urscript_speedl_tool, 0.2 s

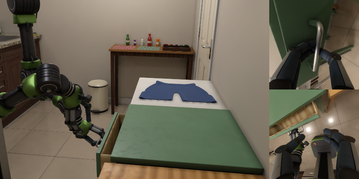R -185 436 875, 25 96 11, -41 21 -89, 50, tips 0 -34 146, 12 33 146, -12 33 147. L -127 609 1043, 86 50 -10, -50 86 6, 0, tips 0 0 141, 12 1 143, -12 1 144. Base. Camera 647, 1 32 95, 100 -2 0

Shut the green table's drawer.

speedl(in_tool([-0.002, 0.001, -0.001, 0.00, 0.00, 0.00]), a=5) # right
rq_move(154) # right
set_thumb([0.000, 0.000, 0.000]) # right
set_index([0.000, 0.000, 0.000]) # right
set_middle([0.000, 0.000, 0.000]) # right
speedl(in_tool([-0.001, -0.083, 0.145, 0.00, 0.00, 0.00]), a=5) # left
rq_move(254) # left
set_thumb([0.000, -0.006, -0.001]) # left
set_index([0.000, 0.005, 0.000]) # left
set_middle([0.000, 0.009, -0.004]) # left
set_base([0.000, 0.000, 0.00])
